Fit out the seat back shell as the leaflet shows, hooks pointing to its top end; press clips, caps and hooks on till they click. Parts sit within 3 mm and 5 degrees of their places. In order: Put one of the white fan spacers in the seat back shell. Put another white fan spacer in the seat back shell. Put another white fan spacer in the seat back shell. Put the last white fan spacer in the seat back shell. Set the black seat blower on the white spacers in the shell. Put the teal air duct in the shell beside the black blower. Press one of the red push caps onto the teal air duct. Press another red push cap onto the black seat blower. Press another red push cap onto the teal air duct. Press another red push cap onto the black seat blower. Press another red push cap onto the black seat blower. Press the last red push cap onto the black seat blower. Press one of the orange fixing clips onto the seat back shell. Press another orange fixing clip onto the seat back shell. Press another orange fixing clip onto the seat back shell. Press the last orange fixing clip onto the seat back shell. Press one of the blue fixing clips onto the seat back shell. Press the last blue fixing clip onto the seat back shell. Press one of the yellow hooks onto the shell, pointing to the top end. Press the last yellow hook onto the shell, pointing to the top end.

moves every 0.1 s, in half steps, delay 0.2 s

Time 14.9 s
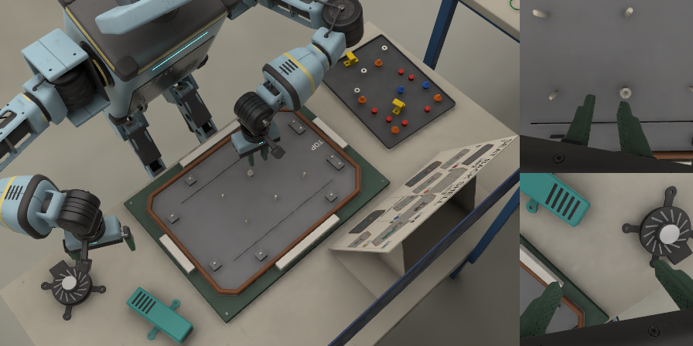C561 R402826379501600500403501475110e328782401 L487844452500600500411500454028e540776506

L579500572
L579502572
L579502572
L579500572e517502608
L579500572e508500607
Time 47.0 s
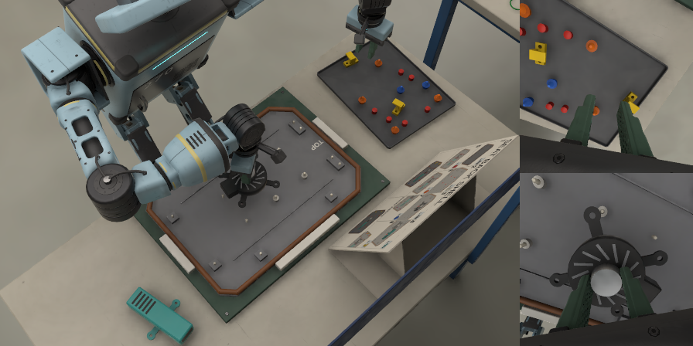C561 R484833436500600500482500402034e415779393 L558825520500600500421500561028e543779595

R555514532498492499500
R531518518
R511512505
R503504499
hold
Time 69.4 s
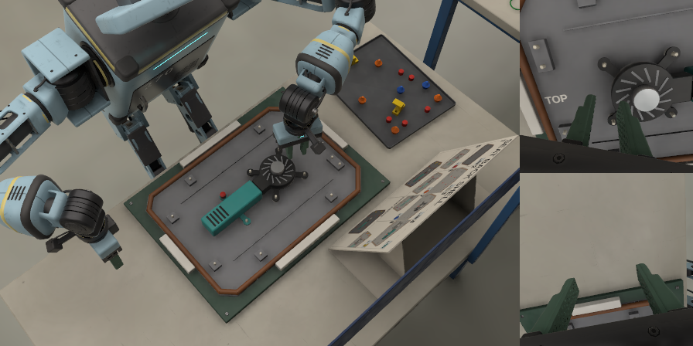C561 R403825378500600500434500575070e329782401 L513838451499600500405499468027e547772520

L601502546500514500500
L601500546500514500500e514504565
L601500546500516500500e510504557
L600498545500516500500e507506550
L600500545501514498500e505508547
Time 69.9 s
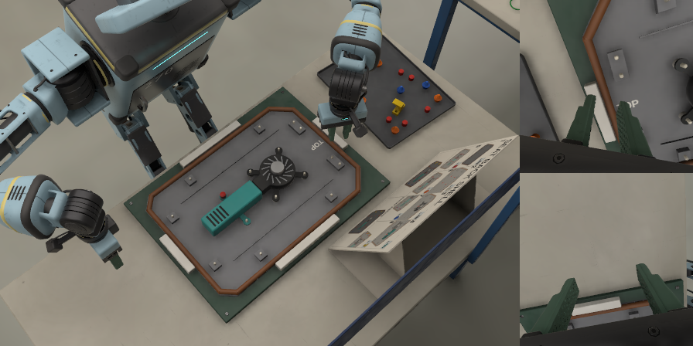C561 R403825379500600500434500575070e329782401 L541838464499600500402499482027e553774539

L601502546501514498500e503506538
L600504545500516500500e502508533
L598504544500516500500e502508523
L591514540501514498500e501510513
L582530536501510498500e501514506
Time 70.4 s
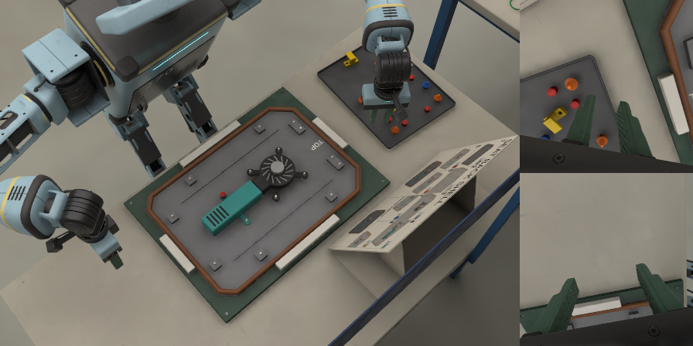C561 R403825379500600500434500575070e329782400 L568839476498600500400498496027e555776551

L560538528
L533538515
L514528504
L504514501
hold
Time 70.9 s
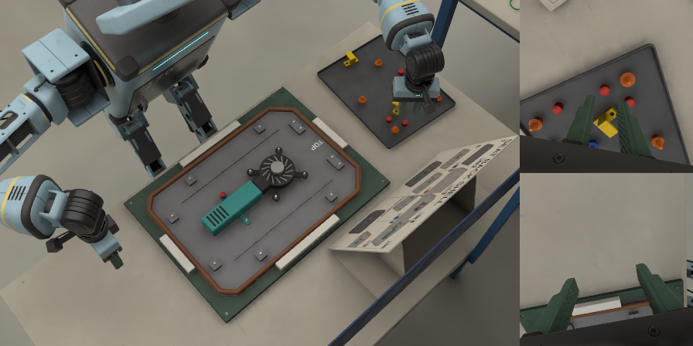C561 R403825379500600500434500575070e329782400 L586846484499600501400499503027e555780553

hold
hold
L498508499498506499500
L497520501498512499500
L497534501499512502500
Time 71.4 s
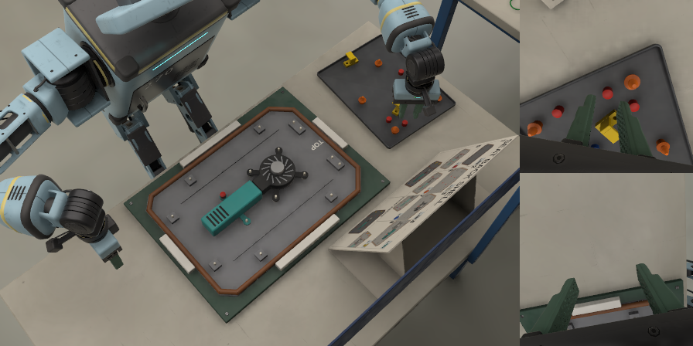C561 R403825379500600500434500575070e329782400 L587848484499600500400499504027e555781553

L497540501500510500500
L497534501
L500524500500502500473
L500514500
L500508500
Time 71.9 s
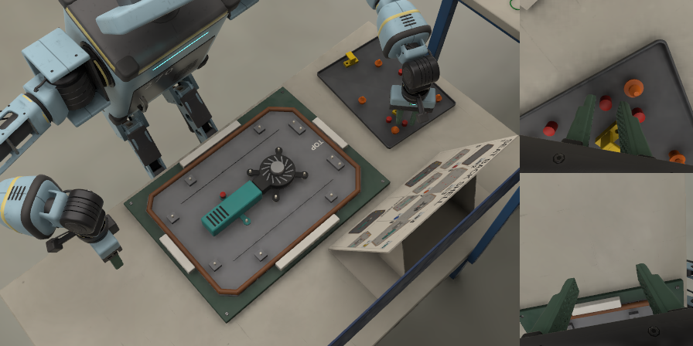C561 R403825378500600500434500575070e329782400 L586856485500600500401500512027e555784553

hold
hold
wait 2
L500480500
L497456498e499476504
L487430491498498499500e499466509
